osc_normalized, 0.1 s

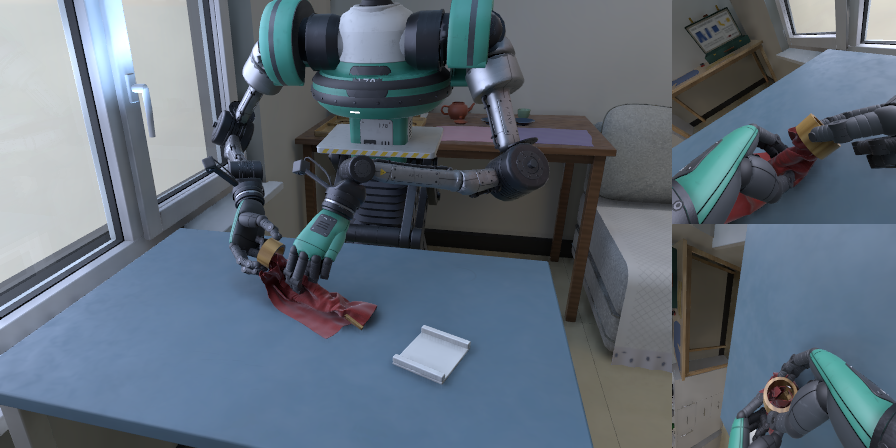R 439 -112 84, 54 84 -10, 46 -39 -80, 45, tips 14 15 124, 24 75 125, 6 75 125, -10 43 56, -22 42 51. L 452 -40 38, -5 -25 -97, -99 17 0, 9, tips 16 -36 123, 24 -60 124, 6 -61 124, -10 -42 60, -21 -41 54. Base. Camera 1180 264 478, -88 -29 -39, -30 95 -3

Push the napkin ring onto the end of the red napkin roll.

[0.000, 0.000, 0.000, 0.000, 0.000, 0.000, 0.37, 0.000, 0.000, 0.000, 0.000, 0.000, 0.000, 0.000, 0.000, 0.000, 0.000, 0.000, 0.000, 0.000, 0.000, 0.000, 0.000, 0.000, 0.000, 0.000, 0.000, 0.000, 0.90, 0.000, 0.000, 0.000, 0.000, 0.000, 0.000, 0.000, 0.000, 0.000, 0.000, 0.000, 0.000, -0.002, -0.003, -0.006, 0.000, 0.000, 0.000]
